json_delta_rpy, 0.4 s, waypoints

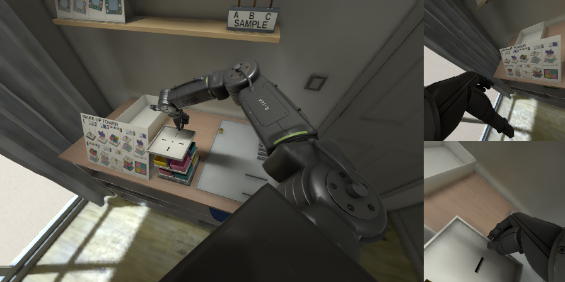R 624 -238 246, -11 20 -97, 54 -81 -23, 0, tips 12 34 104, 20 44 105, 5 45 105, -9 36 47, -18 35 43. L 504 264 465, 0 0 -100, -100 0 0, 81, tips 13 10 103, 18 -89 104, 3 -90 105, -11 -90 102, -24 -88 86. Base. Head -38 49. Camera 117 -48 743, 52 -40 -76, -61 -79 0

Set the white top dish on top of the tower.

{"right": {"position": {"x": -0.2, "y": -0.1, "z": -10.9}, "rotation": {"roll": 0.7, "pitch": 0.1, "yaw": 0.0}, "thumb": {"thumb_x": 8.0, "thumb_y": 41.0, "thumb_z": -30.0}, "index": {"index_x": -5.8, "index_y": -21.6, "index_z": -12.7}, "middle": {"middle_x": -2.0, "middle_y": -22.0, "middle_z": -16.0}, "ring": {"ring_x": -0.3, "ring_y": -0.5, "ring_z": -0.3}, "little": {"little_x": 0.4, "little_y": 0.0, "little_z": -0.1}}, "left": {"position": {"x": -0.2, "y": 0.0, "z": 0.1}}, "base": {"forward": 0.0, "left": 0.1, "turn_left": 0.0}, "head": {"pan": 0.1, "tilt": 0.0}}
